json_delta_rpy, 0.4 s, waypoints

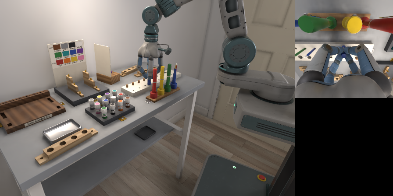R 562 111 72, 0 0 -100, 85 52 0, 10, tips 0 -14 157, 13 0 157, 0 15 157, -15 0 157. Base. Camera 173 850 408, 41 -77 -48, -87 -49 4

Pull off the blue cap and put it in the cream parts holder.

{"arm": {"position": {"x": -0.2, "y": -0.1, "z": -1.0}, "rotation": {"roll": 0.0, "pitch": 0.1, "yaw": 0.0}, "grip": 0.12, "thumb": {"thumb_x": 0.0, "thumb_y": -5.2, "thumb_z": 0.3}, "index": {"index_x": 6.1, "index_y": 0.0, "index_z": 0.3}, "middle": {"middle_x": 0.0, "middle_y": 6.1, "middle_z": 0.3}, "ring": {"ring_x": -5.2, "ring_y": 0.0, "ring_z": 0.3}}, "base": {"forward": 0.1, "left": 0.0, "turn_left": 0.0}}
